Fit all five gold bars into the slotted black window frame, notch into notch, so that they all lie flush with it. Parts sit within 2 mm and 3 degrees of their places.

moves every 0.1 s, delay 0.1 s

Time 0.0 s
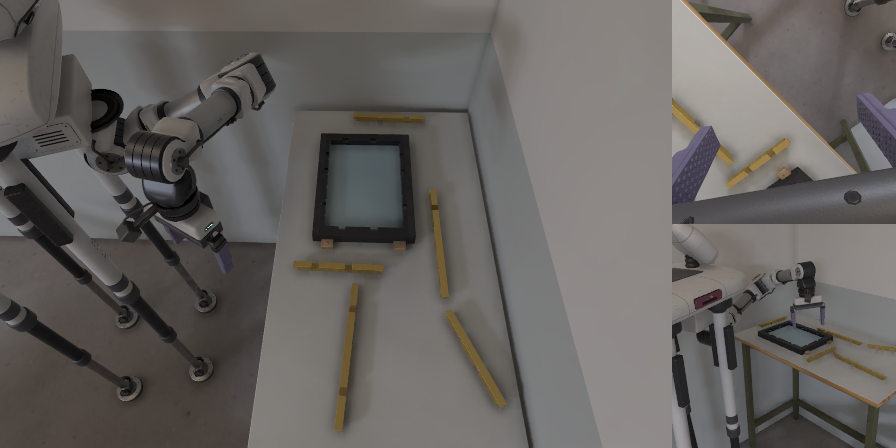C555 R434668351502600492416506553110e449641439

hold
B504497500
B512489500
B523479500
B533471501
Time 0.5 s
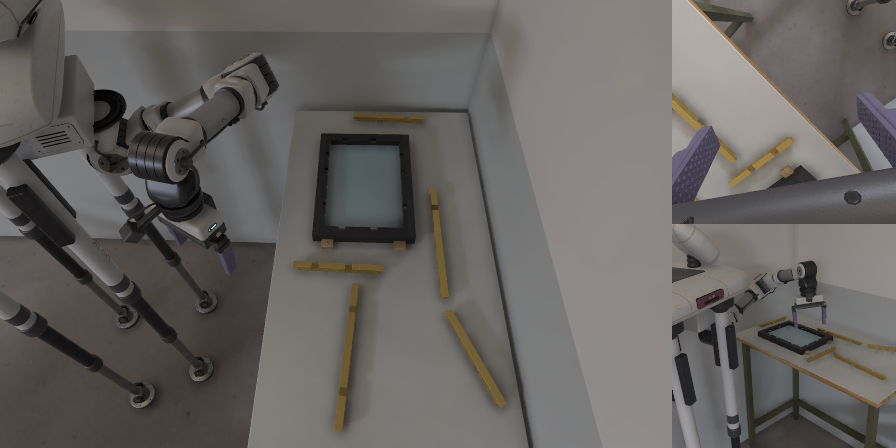C555 R438667350503600492416506553110e451641438

B538468501
B536469501
B529475500
B518484500
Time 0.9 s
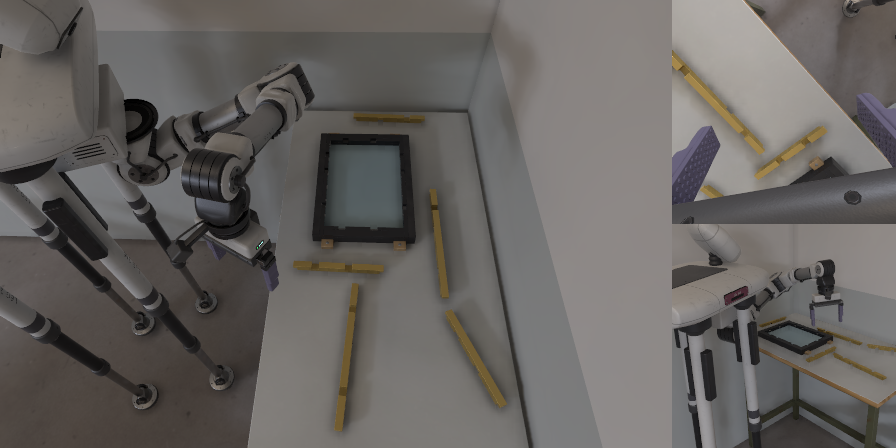C555 R457668342502600492415506553110e469641431

B507494500
hold
hold
hold
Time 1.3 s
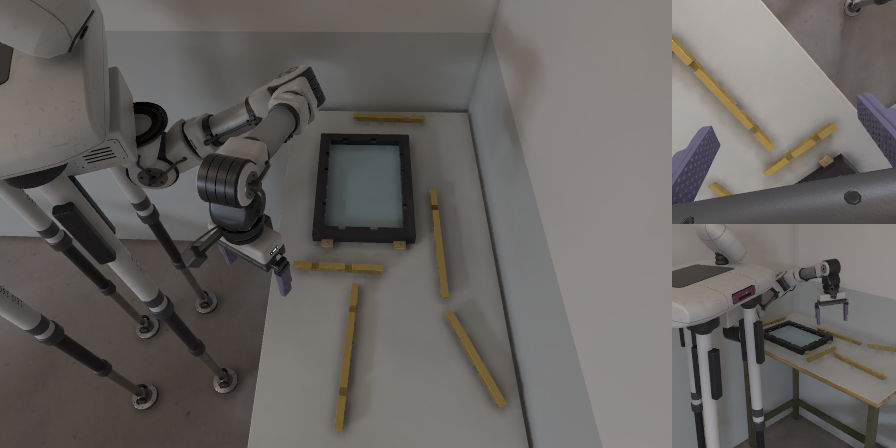C555 R460667341502600492415506553110e475641428

hold
hold
hold
R507500508499498499460
R515500516499495497460
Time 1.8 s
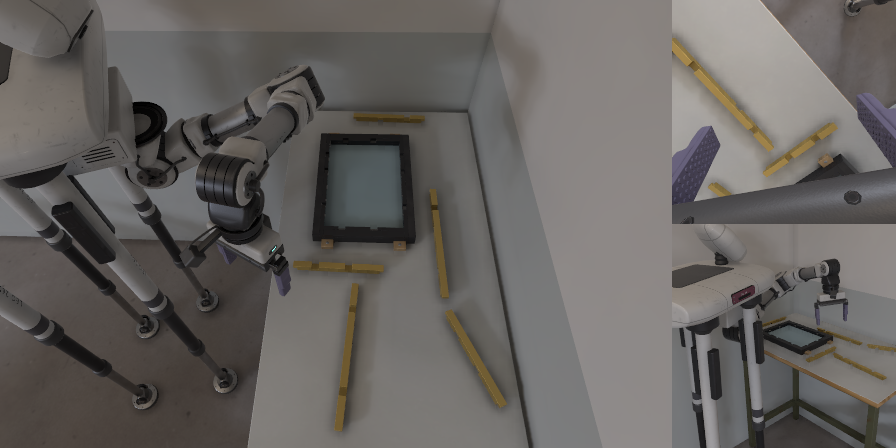C555 R460668341502600492415506553110e475641429

R519500520497490495460
R519499519496486494500
R519499518496484493460
R519499518495483493462
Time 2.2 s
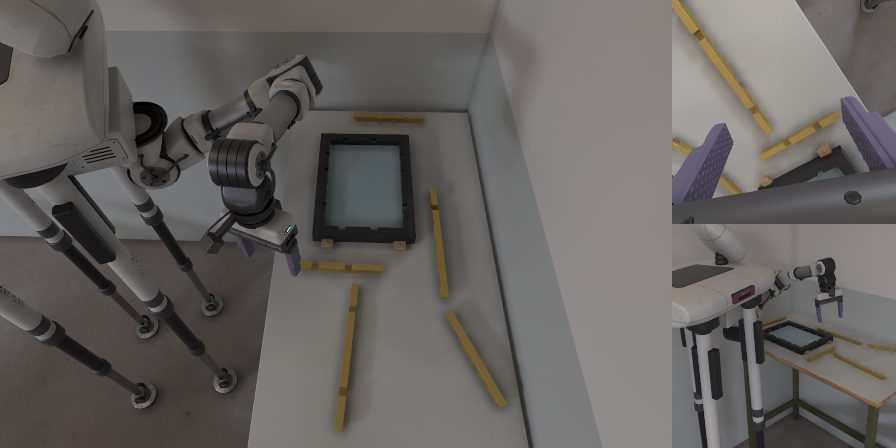C555 R467668348510599489410513541080e473642438

R519500519495483493500
R519500519494483494500
R519499519494483494500
R519499520494483495500
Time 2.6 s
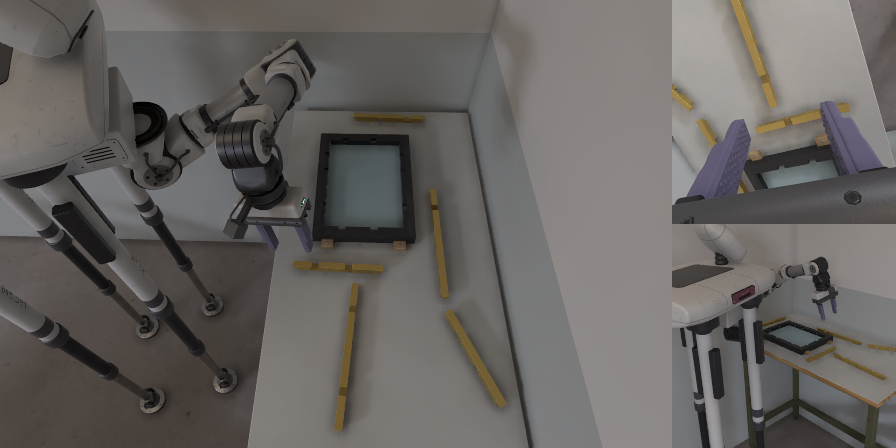C555 R475668356522596486405524517050e469641450

R519500520494484495500
R519501520493483495500
R519505519493483496500e491509522
R518509519493483497500e492511521
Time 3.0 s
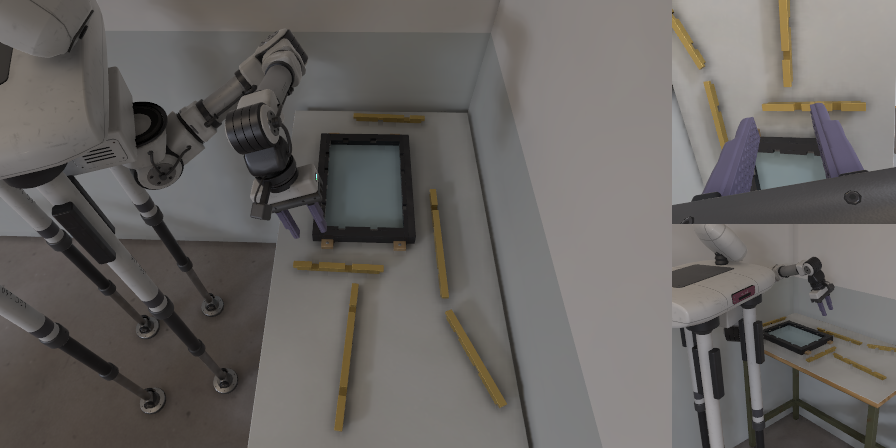C555 R483667364533593484406532491042e464642460

R516514517492483497500e492512520
R514518515492483497500
R512522512493484498500
R511523511493484498500
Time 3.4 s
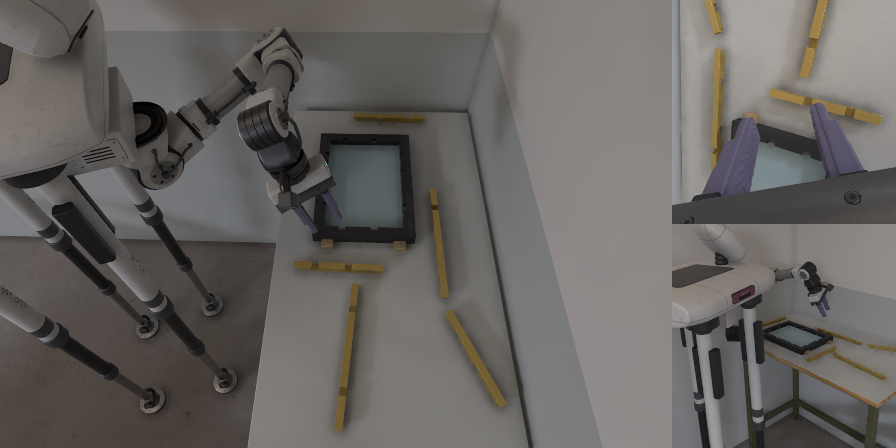C555 R490673371541589483413533464042e460647468

R510525509492483498500
R508526509492483499500
R506527507492483499500
R505527506492483499500
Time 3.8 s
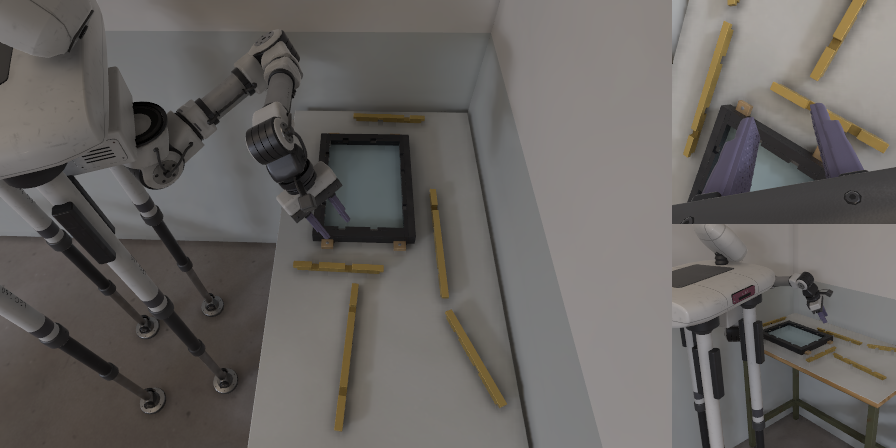C555 R494683376547586484425530441042e458652474

R505527505492483500500
R505528505492483501500
R504529504492483501500
R502529503493483501500
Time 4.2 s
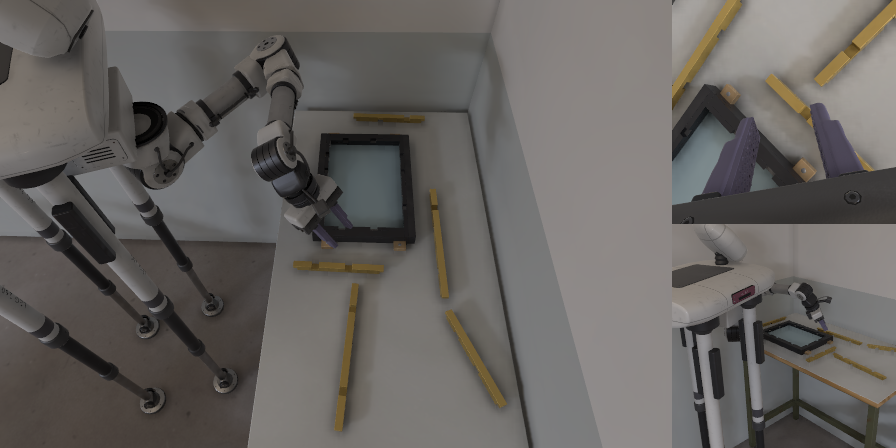C555 R497695378551585486443522421042e458657476

R502529503493483501500e505517500
R502530503493483501500e506520498
R501530503493483502500
R500530502494483502500
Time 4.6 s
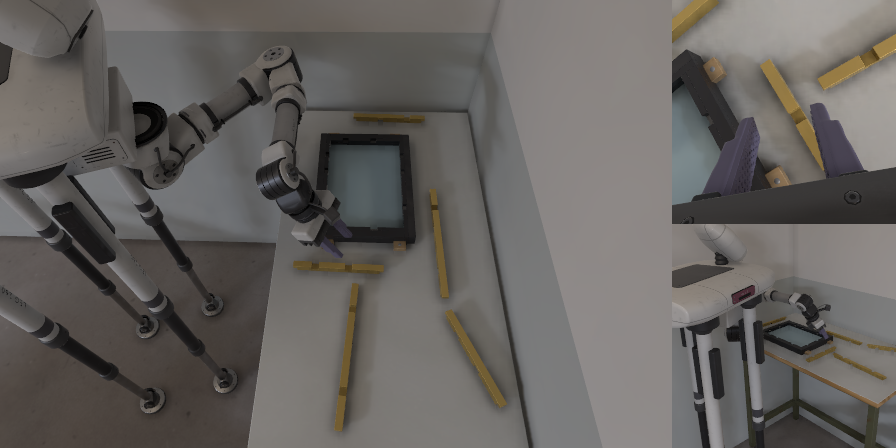C555 R498707380553584490464511407042e460664476

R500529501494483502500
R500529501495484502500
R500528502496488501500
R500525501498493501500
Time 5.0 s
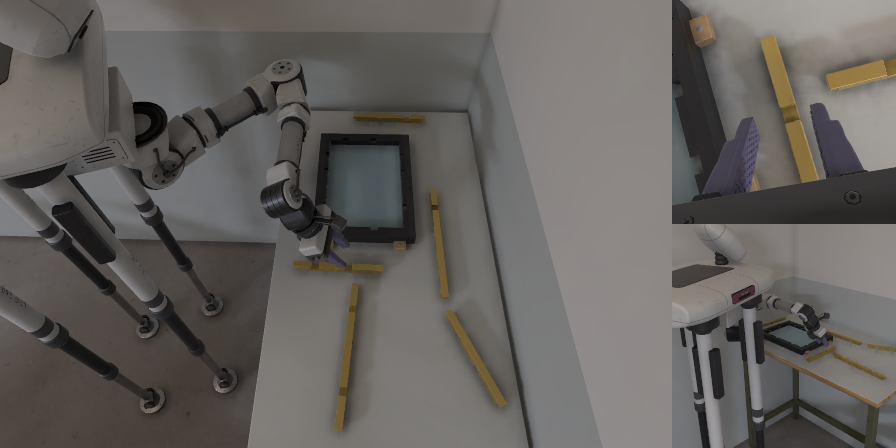C555 R498720380553585495488502401042e463671474

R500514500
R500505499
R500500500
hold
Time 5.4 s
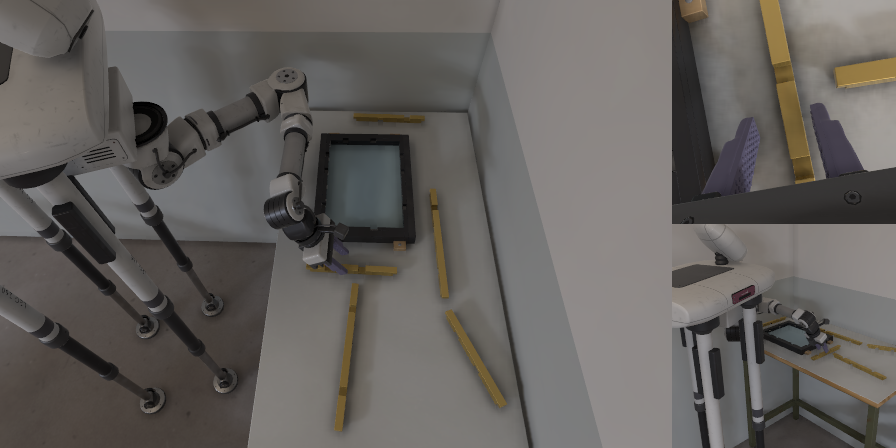C555 R498727380552585497494500400042e463675473

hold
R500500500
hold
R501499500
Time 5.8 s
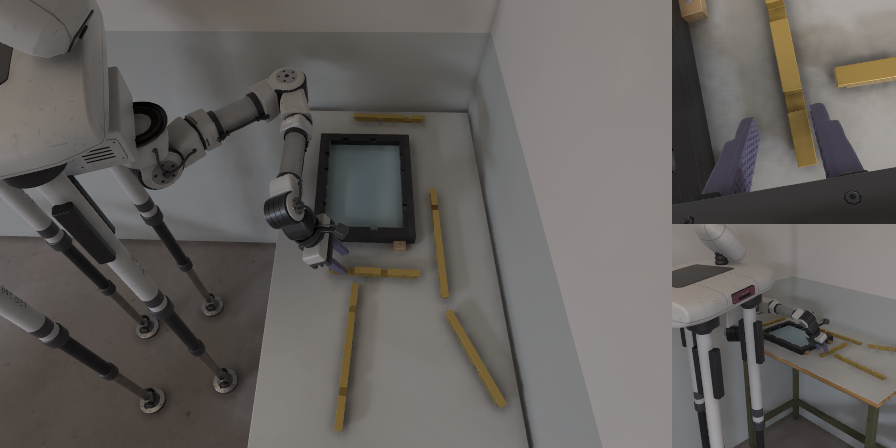C555 R498727381552585497494500400042e463675473

R506494499500500499500
R513489498500500498500
R524492496500500497500
R531499494500500496500
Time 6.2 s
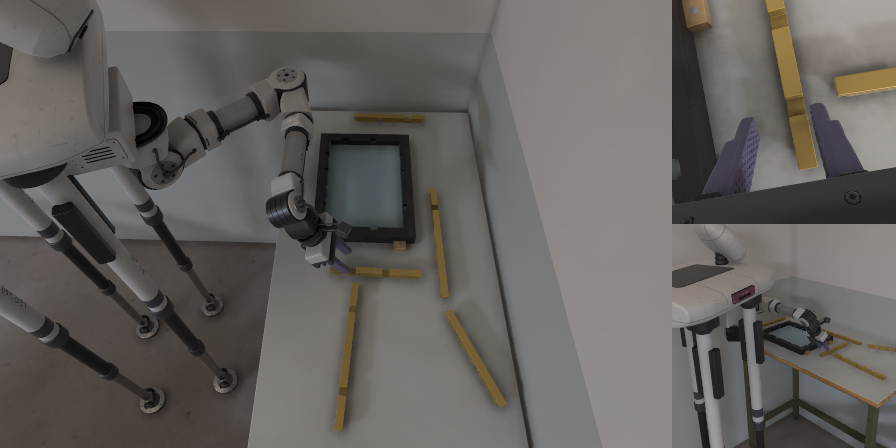C555 R501724380553585497494500400042e464674472

R526508495500500496500
R515512497
R506509499
hold
